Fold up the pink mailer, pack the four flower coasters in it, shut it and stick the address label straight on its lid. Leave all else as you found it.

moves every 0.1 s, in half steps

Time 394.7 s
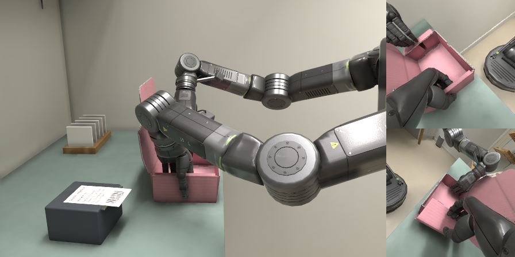C516 R496575498499600496494496400030t515524624i522570625m504570626r488568622l472570609e568548530 L496593438511596473482475405004t516461623i523441625m504442624r487445622l472443609e541554380

Rt500500501m500499499
R503498499t500501500
Ri500499500
Rm500499500
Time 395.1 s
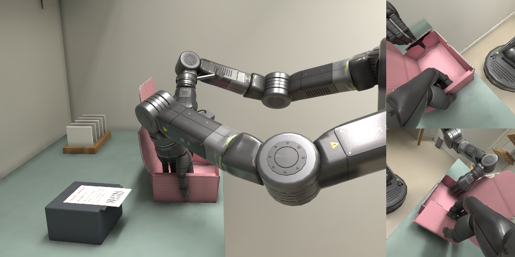C516 R496574498499600496494496400028t515525624i521568625m504569625r488569622l472571609e568547531 L496593438511596473482475405004t516461623i523441625m504442624r487445622l472443609e541554380

hold
hold
R503498499
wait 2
R510484480500512500500t500497500i500503500m500503500r500503500l500503500 Lt501465479m501506497
R519470462500524500500t500492500i500509500m500509500r500509500l500509500 Lt499472485i497515494m501504498r501504498
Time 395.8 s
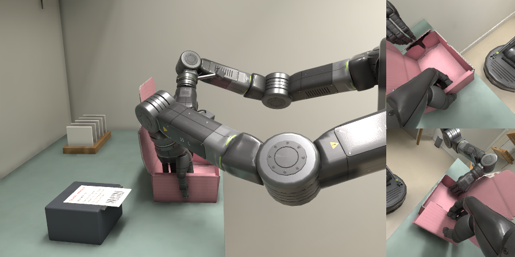C516 R497573497499600496491496401029t515524624i521568625m504569625r488569622l472571609e569548532 L496593438511596473482475405004t517461623i523441625m504442624r487445622l472443609e541554380

R526472452500530500500t500489500i500512500m500512500r500512500l501509500 Lt498478489i498511496m500502499r501503499
R528480447497534501500l501507500 Lt497481492i498509497m500501500
R529486445497536501500l500505500e526522519 Lt497484493i500507498r500502499
R529488445498536499500 Lt497486494i500506498m500500501
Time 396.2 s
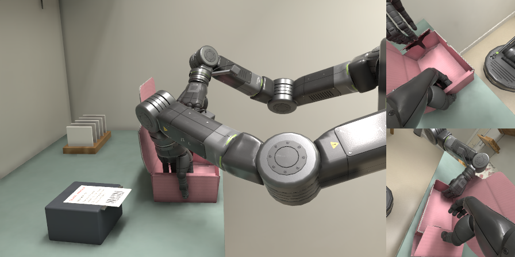C516 R502569486497600496467495406051t515514624i521580625m504580625r488580622l473581609e574553536 L496593438511596473482475405005t516462623i521441625m504442625r488445622l472443609e541554380

R531488446500536500500 Lt497487495
R531488446499536502500 Lt497488495i500505498r501501499
R531492446497536501500 Lt497489496i499505499
R531494446497536501500 Li499504499
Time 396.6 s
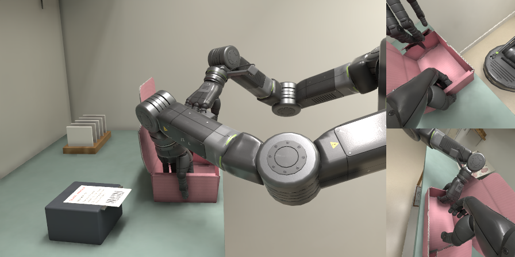C516 R509567475495600496442494419051t515514624i521580625m504580625r488581622l472583609e578557537 L496593438511596473482475405006t515462623i521441625m504441625r488444621l472443609e541554380

R532494444499536502500 Lt498490496r500499500
R530494443499536502500 Lt498489496
R526498442498536499500
R522502442498536499500 Lr500501500
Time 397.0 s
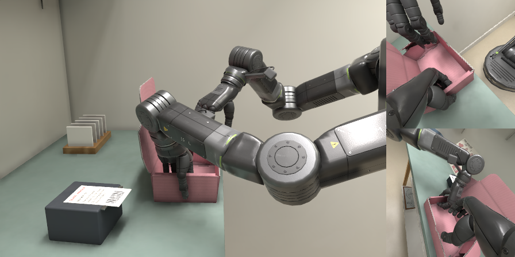C516 R515566465494600497425493435051t515514624i521580625m504580625r488581622l472583609e576559534 L496593438511595473482475405006t515462623i520440625m504441626r488443621l472443609e541554380

R517504442500536500500
R513506442499536502500 Lt499490496
R505510440499536502500 Li500504499
R498512441500536500500
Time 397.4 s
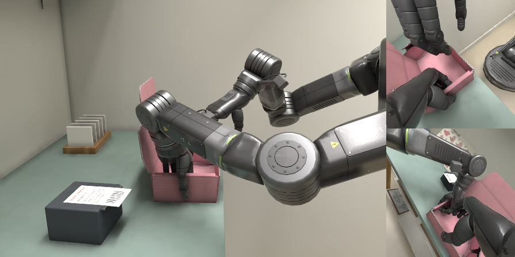C516 R518568450492600498408492461052t515514624i521580625m504580625r488581622l472583609e570562523 L496593438511595473482475405006t515462623i520440625m504441626r488444621l472443609e541554380

R488514443500536500500
R483516449500534500500
R488510470500520500500
R498502490
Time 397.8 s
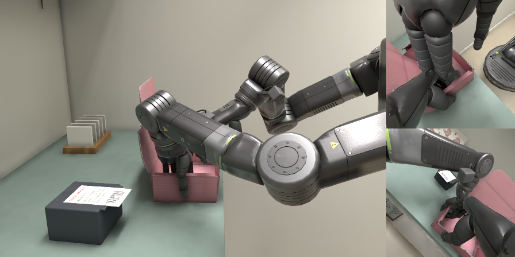C516 R515572440492600499402493483052t515514624i521580625m504580625r488581622l472583609e565564510 L496593438511596473482475405006t515462623i520440625m504441626r488444622l472443609e541554380

hold
R504498502500500500500
R502498501
R500502500
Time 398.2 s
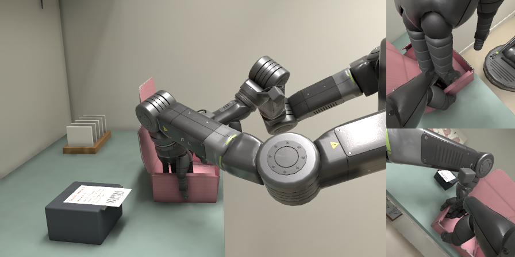C516 R515572440492600499402492483052t515514624i521580625m504580625r488581622l472583609e565564510 L496593438511596473482475405006t515462623i520440625m504441626r488444622l472443609e541554380

R501520498
R503538499
R502538501
R501528503
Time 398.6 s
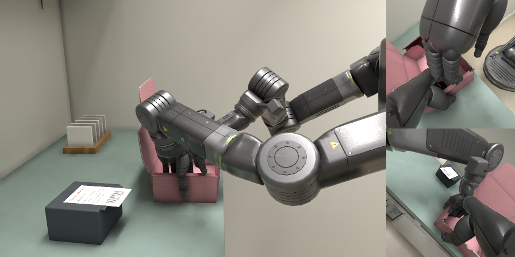C516 R515578440492600499402492483051t515514624i521579625m504580625r488581622l472583609e568567511 L496593438511596473482475405006t515462623i520440625m504441626r488444622l472443609e541554380

R503522504
R504530506
R502536505 Lt500490497m500502499
R503542508
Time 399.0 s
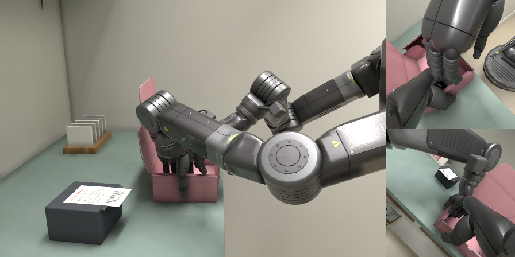C516 R514579440488599498402488483051t515514624i521579624m504580625r488581622l472583609e569568512 L496593438511596473482475405006t515462623i520440625m504440626r488443622l472443609e541553380

Ri501502502
hold
R502538505
Ri500502502
hold
